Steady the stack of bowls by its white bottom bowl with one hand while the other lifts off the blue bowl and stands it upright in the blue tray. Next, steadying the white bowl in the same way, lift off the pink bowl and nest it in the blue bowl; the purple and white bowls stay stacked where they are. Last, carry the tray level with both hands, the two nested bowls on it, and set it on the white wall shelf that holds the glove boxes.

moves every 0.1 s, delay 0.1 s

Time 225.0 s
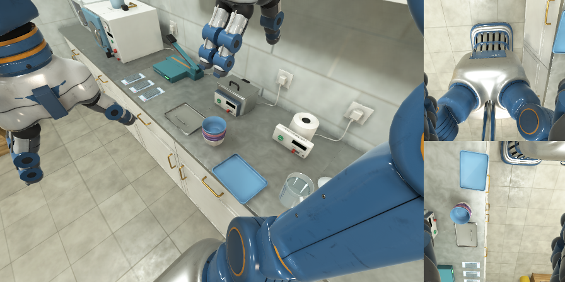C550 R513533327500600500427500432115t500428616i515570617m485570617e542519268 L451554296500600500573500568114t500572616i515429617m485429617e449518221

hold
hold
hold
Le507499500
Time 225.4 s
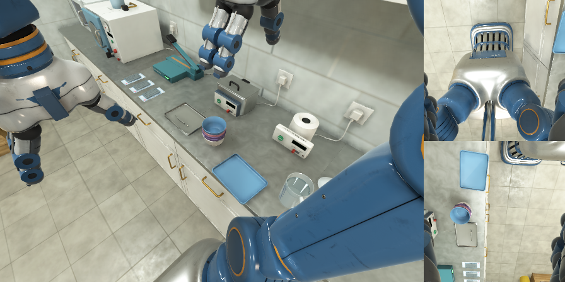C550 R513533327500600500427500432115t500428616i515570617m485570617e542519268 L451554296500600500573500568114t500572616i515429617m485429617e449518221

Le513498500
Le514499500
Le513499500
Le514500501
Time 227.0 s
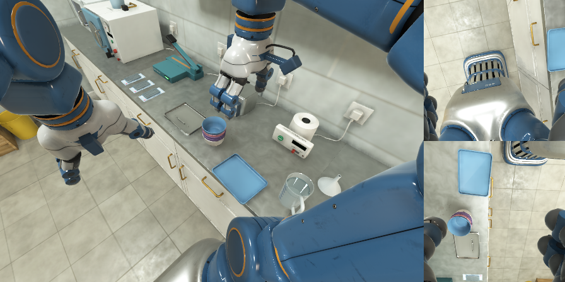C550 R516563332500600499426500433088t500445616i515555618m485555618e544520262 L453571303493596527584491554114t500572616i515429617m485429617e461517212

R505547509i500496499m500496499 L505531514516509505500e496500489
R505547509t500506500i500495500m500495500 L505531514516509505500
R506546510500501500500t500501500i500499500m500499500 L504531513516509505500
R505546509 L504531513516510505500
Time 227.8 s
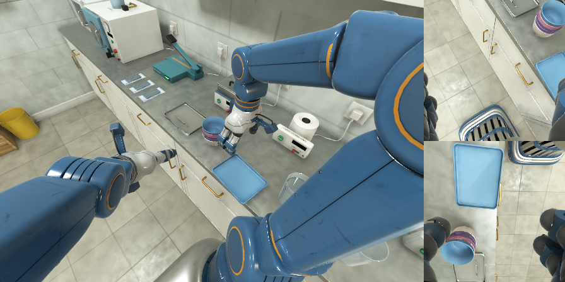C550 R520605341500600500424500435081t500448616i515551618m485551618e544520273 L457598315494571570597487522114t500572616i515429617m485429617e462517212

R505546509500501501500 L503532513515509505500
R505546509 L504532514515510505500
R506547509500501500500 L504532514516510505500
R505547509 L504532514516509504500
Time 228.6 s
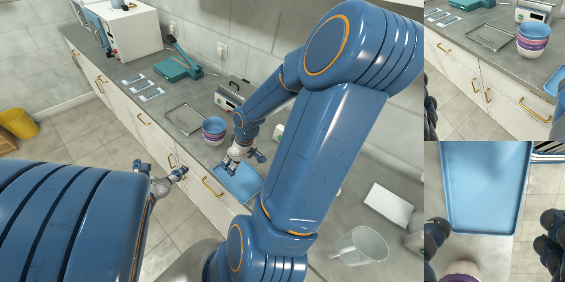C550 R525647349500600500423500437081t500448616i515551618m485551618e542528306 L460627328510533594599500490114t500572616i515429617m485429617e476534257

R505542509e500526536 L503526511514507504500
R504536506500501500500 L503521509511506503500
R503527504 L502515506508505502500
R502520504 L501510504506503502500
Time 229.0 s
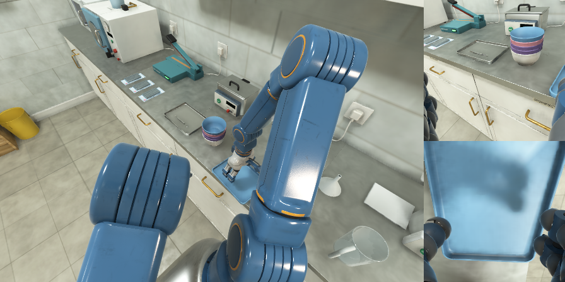C550 R527665352500600500422499438081t500448616i515551618m485551618e542539322 L462638332519516597598508480114t500572616i515429617m485429617e479555276

R501512502 L501505502503502501500
L501502500
hold
R500499500
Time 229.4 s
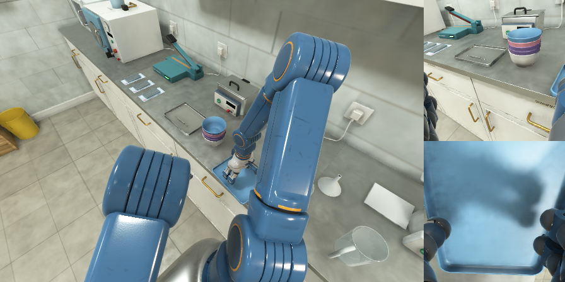C550 R527670353500600500422500438081t500448616i515551618m485551618e541543327 L462640333521512597597510478114t500572616i515429617m485429617e478561280

hold
R501502500
R501504498
R500504498
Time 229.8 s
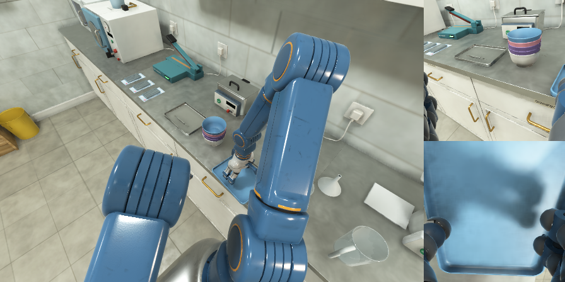C550 R527670353500600500422500438081t500448616i515551618m485551618e541544328 L462640333521512597597510478114t500572616i515429617m485429617e478561280

R500505498
R500505498
R500505498
R501505499
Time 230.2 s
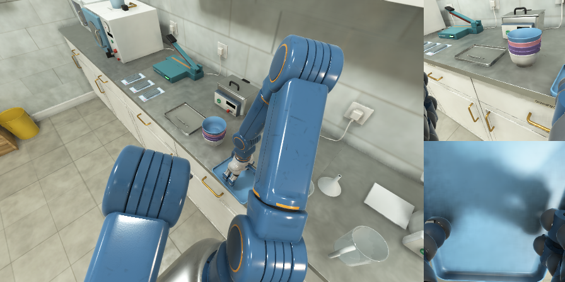C550 R527672352500600500422500438081t500448616i515551618m485551618e540545329 L462640333521512597597510478114t500572616i515429617m485429617e478561280

R501505499
R500505499
R500505499
R500506500
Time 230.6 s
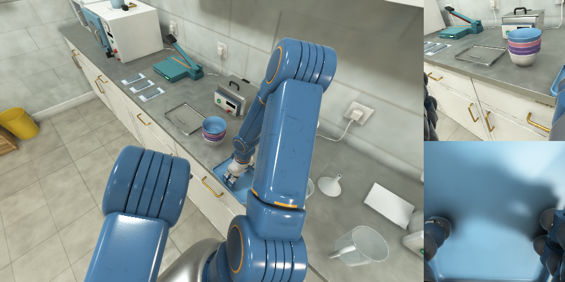C550 R527675352500600500422500438081t500448616i515551617m485551617e538547331 L462640333521512597597510478114t500572616i515429617m485429617e478561280

R501500500
R501499500
hold
Ri500499500
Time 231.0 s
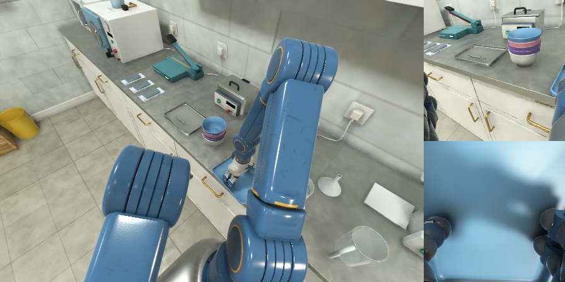C550 R528674352500600500422499438081t500447616i515551617m485551617e539547330 L462640333521512597597510478114t500572616i515429617m485429617e478561280

Rm500499500
hold
Rt500494500i500506500m500506500
R501499500t500489500i500512500m500512500
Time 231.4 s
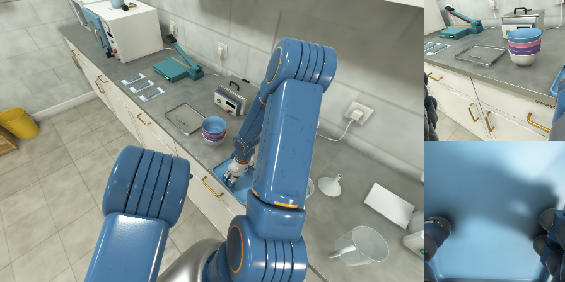C550 R527674352500600500422500438081t500447616i515551617m485551617e539546331 L462640333521512597597510478114t500572616i515429617m485429617e478561280

R501499500501501499500
hold
R500500500500500500500t500496499
Rt500495499
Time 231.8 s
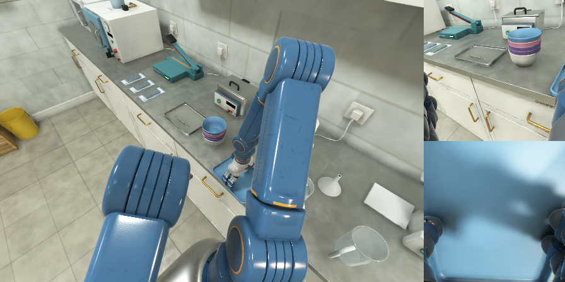C550 R528674352500600501421501438097t500440617i515560618m485560618e538546331 L462640333521512597597510478114t500572616i515429617m485429617e478561280

R501500501500502500500t500494499i500504499m500504499
R501500502500506500500t500494498
R501500503500511500500t500493498i500505499m500505499
R501500504500514500500t500492497m500506498
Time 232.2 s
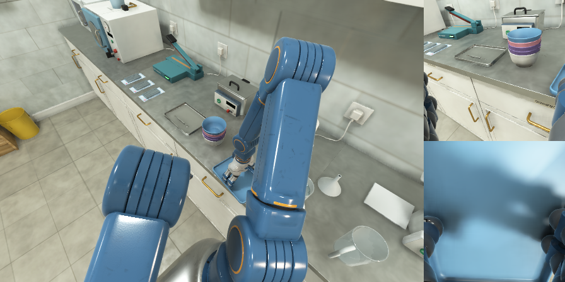C550 R528674353500600501418501443097t500440617i516560618m485560618e538546331 L462640333521512597597510478114t500572616i515429617m485429617e478561280

R501500505500516500500i499506498
R501500505500517500500t500491497m499507498
R502500506500518500500t500490497i499507498
R502500506500518500500m499508498
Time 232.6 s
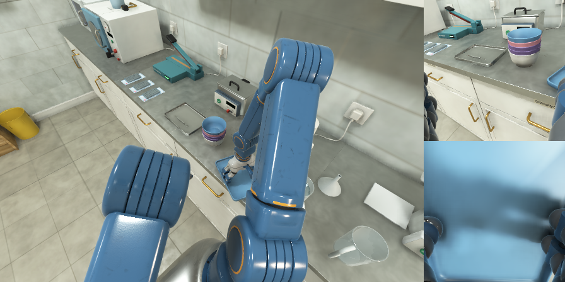C550 R528674355500600500406501466098t500439617i515560618m485560618e537547331 L462640333521512597597510478114t500572616i515429617m485429617e478561280

R502500506500518500500t500489496i499508497
R501500506500518500500i499509497m500509497
R501500505500518500500t500488496m500510497
R502500505500518500500t500488495i500510497
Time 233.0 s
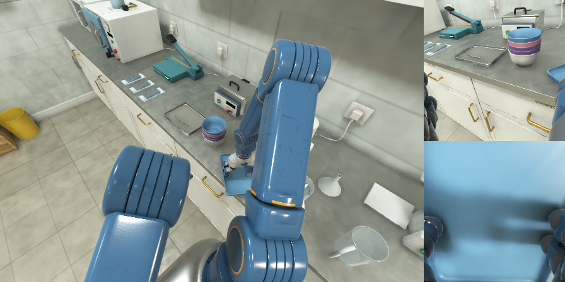C550 R529674358500600500400500493098t500439617i515559618m485559618e537547332 L462640333521512597597510478114t500572616i515429617m485429617e478561280

R502500506500518500500t500487495m500511496
R501500506501518500500i500511497m500512496
R501500505501518500500t500486495i500512497
R501500505500518500500m500513495
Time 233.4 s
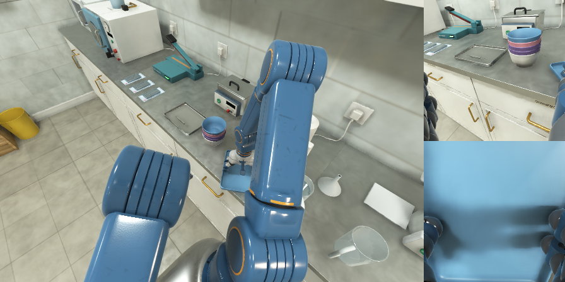C550 R530674360500600501402500521098t500439617i515560618m485559618e536548332 L462640333521512597597510478114t500572616i515429617m485429617e478561280

R502500506500518500500t500485494i500513496
R502500506500518500500t500484494m500514495
R501500505500518500500i499514495
R502500506500517500500t500483493m500515495
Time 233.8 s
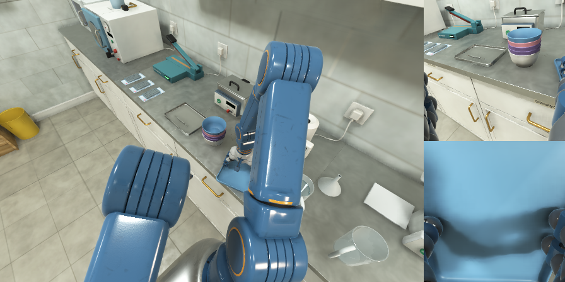C550 R530674363500600500412500547098t500439617i515560619m485560618e535548333 L462640333521512597597510478114t500572616i515429617m485429617e478561280

R502500506500517500500i499515494
R501500505500516500500t500482492m500516495
R501500504500513500500
R501500503500510500500t500481492i500516494m500517494
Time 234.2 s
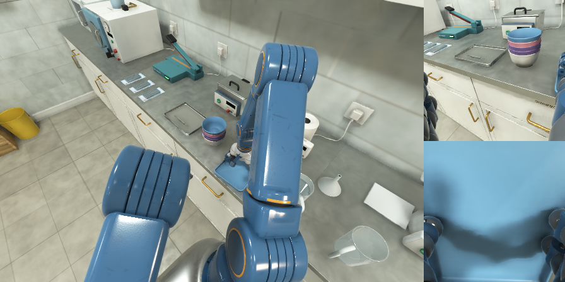C550 R531674365501600500427500568098t500439617i515560618m485560618e533549334 L462640333521512597597510478114t500572616i515429617m485429617e478561280

R501500501500506500500t500480492i500516494
R500500500t500479491i500516493m500517493
Ri499517493
Rt500478490m500518493
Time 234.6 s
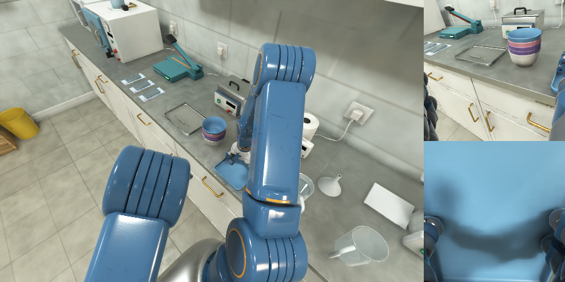C550 R531674366501600500432500573098t500439617i515560618m485560618e533549334 L462640333521512597597510478114t500572616i515429617m485429617e478561280

Rt500478489i499518493
Rt500497498i500500499m500501499
R500500500500501500500t500507499i500492499m500492499
Rt500502500i500497500m500498500
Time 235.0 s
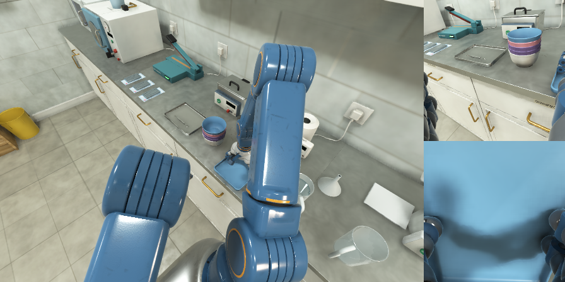C550 R531674366500600500432500573098t500439616i515559618m485559618e533549334 L462640333521512597597510478114t500572616i515429617m485429617e478561280

R501500500500500500500t500512501i500490501m500491501
Rt500520499i500484500m500484500
Rt500500499i500499500m500500499
Rt500498499i500500499m500502499
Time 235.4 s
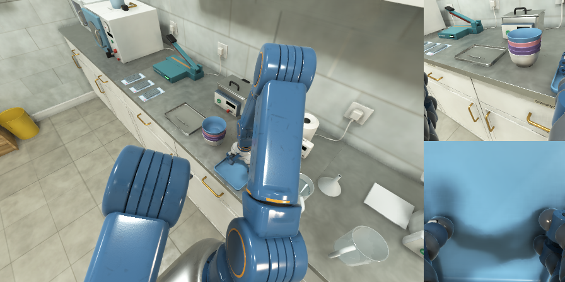C550 R531674366500600500432500574072t500453617i515548618m485548618e533549334 L462640333521512597597510478114t500572616i515429617m485429617e478561280

Rm500503499
hold
Ri500501500
hold
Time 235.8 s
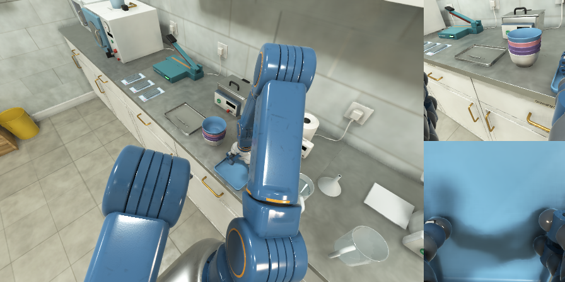C550 R531674366500600500432500574080t500448616i515550617m485551617e533549334 L462640333521512597597510478114t500572616i515429617m485429617e478561280

hold
R499489501t500495500i500506500m500505500
R498477502t500489500i500511500m500511500
R497468503t500485500i500515500m500516500
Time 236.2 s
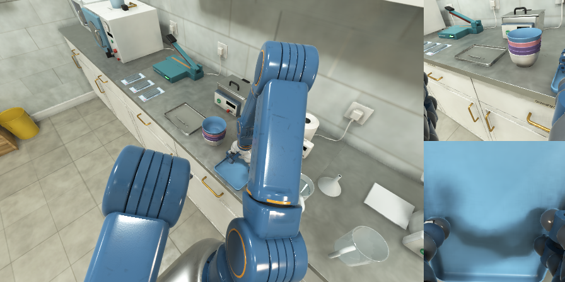C550 R531671366500600500432500574085t500446616i515553617m485553617e533548333 L462640333521513597597510478114t500572616i515429617m485429617e478561280

R496462504t500486500i500516500m500516500 L501500500
R496457505 L505503507
R495455506 L510507514
R492457510t500497499i500501500 L515511520e509510503
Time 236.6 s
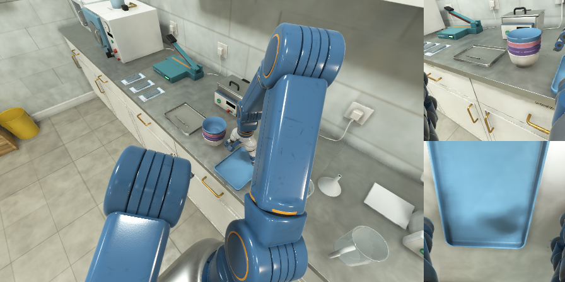C550 R529653368500600500432500574115t500430616i515571617m485570617e534538324 L464641335521512597597510478114t500572616i515429617m485429617e478561280

R488461515 L519514525e511513503
R482471524 L523517530e511515504
R476481531t500499500 L525518533e510518505
R472492535 L526518534e510519505
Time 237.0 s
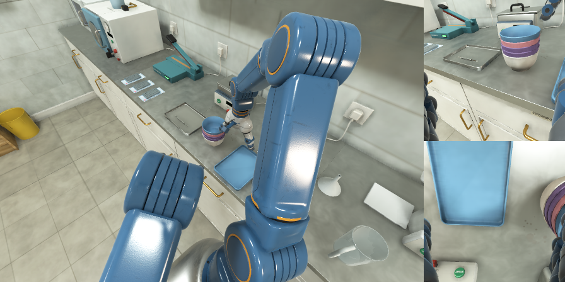C550 R523638377500600500432500574115t500428615i515571617m485571617e534534318 L472647348521512597597510478114t500572616i515429617m485429617e482567282

R471499536 L526519534e509521505
R472501536 L526519534e508523505
R473501534 L525518534e507524505
R477501529 L525518533e506525505
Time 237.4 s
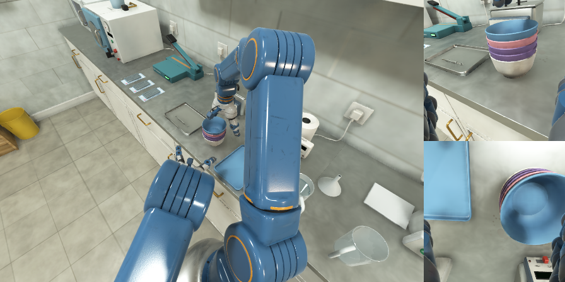C550 R510637393501600500432501574115t500428615i515571617m485571617e526541327 L484656363521512597597510478114t500572616i515429617m485429617e486576284

R481501524 L524517532e505525504
R487501518 L520515527e503525504
R491501511 L517512522e502522503
R496500505 L512509516e501516502
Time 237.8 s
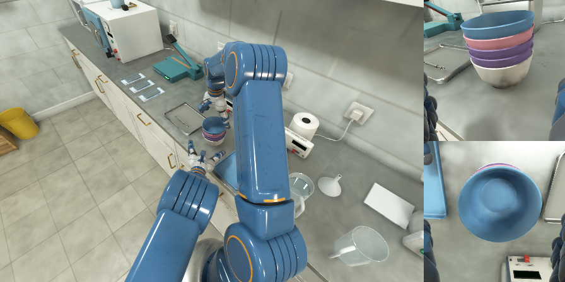C550 R502638402501600500432500574115t500428616i515571617m485571617e519549334 L494663376521512597597510478114t500572616i515429617m485429617e489588286

L508506510e501511501
L504502505
hold
R500499500
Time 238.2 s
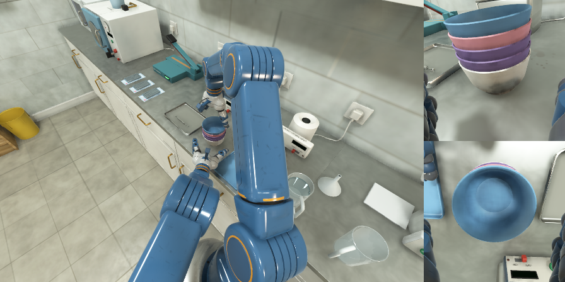C550 R502638403500600500432500574115t500428616i515571617m485571617e519550335 L497666380521512597597510478114t500572616i515429617m485429617e489593287

hold
L501500501
L503500508
L504501516
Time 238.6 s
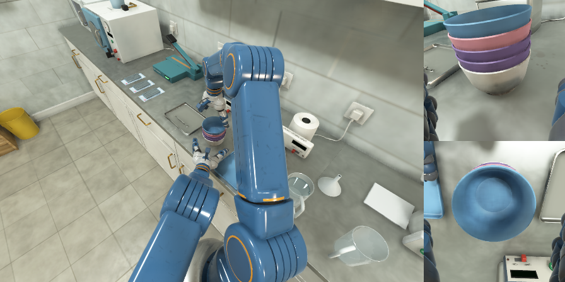C550 R502638403500600500432500574115t500428616i515571617m485571617e519550335 L497666381521513597597510478114t500572616i515429617m485429617e489593287

L506500524
L507500528
L507499527
L506499524
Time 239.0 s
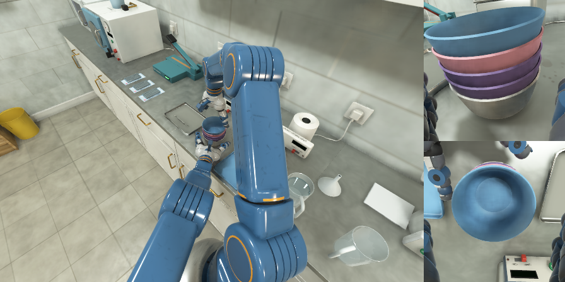C550 R502638403500600500432500574115t500428616i515571617m485571617e519550335 L500666392521512597597510478114t500572616i515429617m485429617e486600288

L505499518
L503499512
L502499505
hold
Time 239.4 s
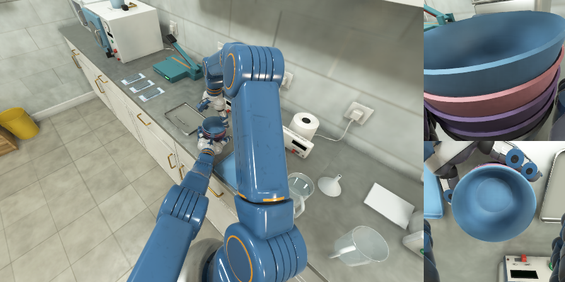C550 R502638403500600500432500574115t500428616i515571617m485571617e519550335 L502665399521512597597510478114t500572616i515429617m485429617e484607289

hold
hold
R501505500 Lt500495500m500505500
R501510500
